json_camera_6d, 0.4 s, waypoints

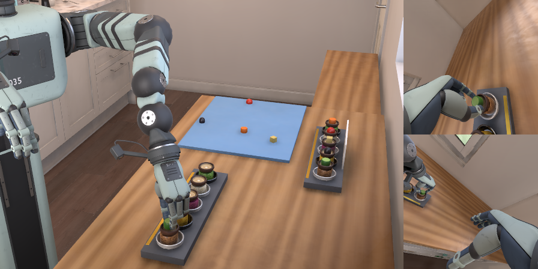R -307 8 800, 0 90 44, 74 29 -61, 81, tips 13 -10 103, 18 89 104, 3 90 105, -11 90 102. L -63 169 956, 0 90 43, -43 -39 82, 10, tips 13 -23 105, 13 -54 106, 5 -37 57, -8 -35 51. Base. Camera 639, 0 -90 -43
{"right": {"position": [-0.307, 0.008, 0.800], "rotation": [0.674, -0.323, 0.664, 0.739, 0.294, -0.606], "gripper": 0.081, "thumb": [0.013, -0.010, 0.103], "index": [0.018, 0.089, 0.104], "middle": [0.003, 0.090, 0.105], "ring": [-0.011, 0.090, 0.102]}, "left": {"position": [-0.063, 0.169, 0.956], "rotation": [-0.903, 0.181, -0.391, -0.431, -0.387, 0.815], "gripper": 0.010, "thumb": [0.013, -0.023, 0.105], "index": [0.013, -0.054, 0.106], "middle": [0.005, -0.037, 0.057], "ring": [-0.008, -0.035, 0.051]}, "base": [0.000, 0.000, 0.000]}

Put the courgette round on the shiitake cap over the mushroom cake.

{"right": {"position": [-0.307, 0.008, 0.800], "rotation": [0.674, -0.322, 0.665, 0.739, 0.293, -0.606], "gripper": 0.081, "thumb": [0.013, -0.010, 0.103], "index": [0.018, 0.089, 0.104], "middle": [0.003, 0.090, 0.105], "ring": [-0.011, 0.090, 0.102]}, "left": {"position": [-0.063, 0.170, 0.957], "rotation": [-0.903, 0.181, -0.391, -0.431, -0.388, 0.815], "gripper": 0.012, "thumb": [0.013, -0.021, 0.105], "index": [0.013, -0.056, 0.106], "middle": [0.005, -0.036, 0.058], "ring": [-0.008, -0.035, 0.051]}, "base": [0.000, 0.000, 0.000]}
